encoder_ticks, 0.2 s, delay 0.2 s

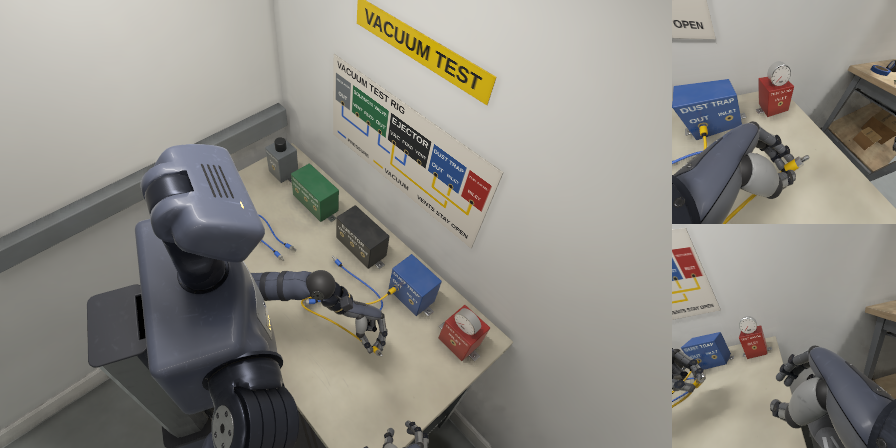R joints -36 15 19 123 73 -47 -5, 350 -232 134, 21 71 -67, 98 -16 13, 26, tips 15 26 125, 24 67 125, 6 68 125, -10 40 66, -21 39 60. L joints -15 6 -26 121 11 -58 47, 374 -20 112, -3 -68 -74, -99 -9 13, 7, tips 15 -34 124, 23 -58 126, 5 -55 125, -10 -43 56, -22 -42 51. Torso joints 872. Base. Camera 117 -436 1246, 20 57 -79, 95 -33 1
1642,2220,2267,3444,2881,1510,1996,26,15,26,125,24,67,125,6,68,125,-10,40,66,-21,39,60,1876,2111,1751,3422,2170,1389,2578,7,15,-34,124,23,-58,126,5,-55,125,-10,-43,56,-22,-42,51,872,0,0,2048

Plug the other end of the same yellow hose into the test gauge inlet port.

1642,2220,2267,3443,2881,1510,1996,26,15,26,124,24,67,125,6,67,125,-10,40,66,-21,39,60,1938,2065,1690,3385,2012,1273,2846,0,18,-58,115,21,-44,121,5,-43,119,-10,-43,56,-22,-42,51,872,0,0,2048
